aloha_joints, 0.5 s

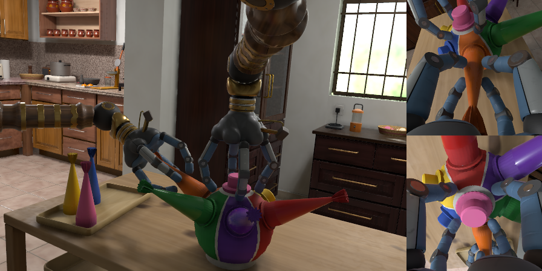R joints 12 67 -99 73 69 -76 -92, 696 53 184, 0 -1 -100, -92 39 0, 90, tips 0 -54 179, 54 0 179, 0 55 179, -55 0 179. L joints -62 -21 62 100 75 -59 44, 606 183 170, 50 -72 -47, -63 -68 38, 44, tips 0 32 178, 31 0 179, 0 -31 178, -32 0 178. Torso joints 591. Camera 228 -653 466, 46 87 -19, 89 -46 6
[-1.077, -0.362, 1.084, 1.746, 1.309, -1.021, 0.765, 0.23, 0.000, 0.032, 0.178, 0.031, 0.000, 0.179, 0.000, -0.031, 0.178, -0.032, 0.000, 0.178, 0.217, 1.166, -1.726, 1.273, 1.213, -1.321, -1.603, 0.46, 0.000, -0.054, 0.179, 0.054, 0.000, 0.179, 0.000, 0.055, 0.179, -0.055, 0.000, 0.179, 0.591]

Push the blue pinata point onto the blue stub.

[-0.989, -0.480, 1.074, 1.857, 1.402, -1.072, 0.780, 0.27, 0.000, 0.036, 0.178, 0.035, 0.000, 0.178, 0.000, -0.036, 0.178, -0.035, 0.000, 0.179, 0.231, 1.191, -1.722, 1.309, 1.228, -1.338, -1.529, 0.45, 0.000, -0.054, 0.179, 0.054, 0.001, 0.179, 0.000, 0.054, 0.179, -0.054, 0.000, 0.179, 0.592]
